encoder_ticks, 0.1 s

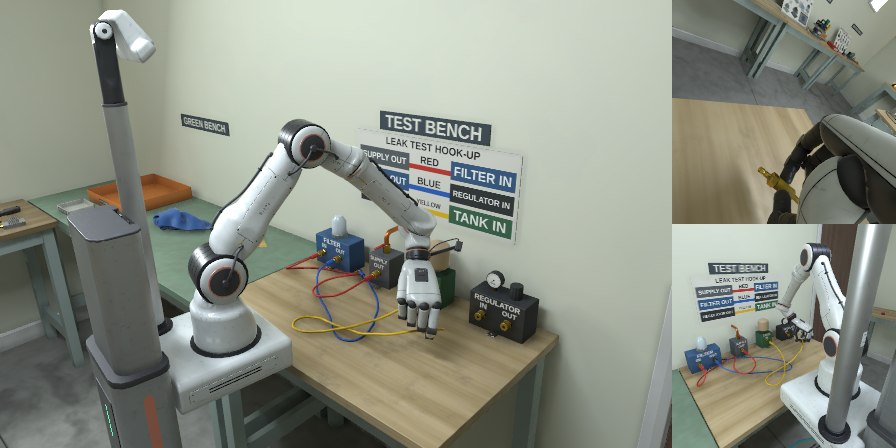R joints 11 34 101 -58 83 113, 520 -222 66, -4 0 -100, -64 -77 2, 0, tips 25 50 154, 27 80 156, 9 64 89, -14 61 79, -31 59 73. Torso joints 531. Base. Camera -395 -1084 874, 55 75 -37, 80 -60 -3
2176,2438,3200,1385,2993,3338,0,25,50,154,27,80,156,9,64,89,-14,61,79,-31,59,73,531,0,0,2048

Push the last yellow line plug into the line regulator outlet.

2193,2445,3189,1352,2921,3289,0,28,65,148,29,66,148,9,64,89,-15,60,79,-30,59,73,531,0,0,2048
